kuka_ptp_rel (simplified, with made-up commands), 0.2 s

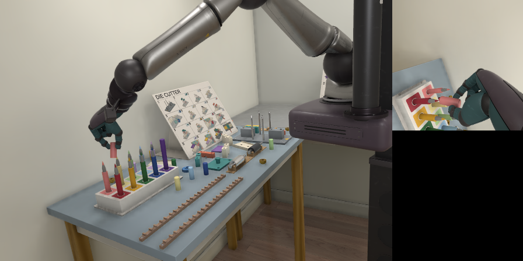R joints -71 53 -9 66 133 -41 -131, 440 563 201, 31 -29 -91, 75 66 5, 5, tips 16 31 124, 16 59 126, 6 44 66, -10 42 59, -21 41 54. Torso joints 735. Base. Camera -356 853 420, 78 -58 -25, -61 -78 -11

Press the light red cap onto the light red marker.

PTP_REL {A1 -0.22, A2 4.69, A3 -0.46, A4 -7.23, A5 -2.22, A6 -5.43, A7 -5.43}
GRIP(0.0)
SET_thumb({thumb_x -0.6, thumb_y 2.0, thumb_z -0.5})
SET_index({index_x 0.7, index_y -2.3, index_z -1.2})
SET_ring({ring_x 0.1, ring_y 1.0, ring_z -0.9})
SET_little({little_x -0.4, little_y 0.0, little_z -1.2})
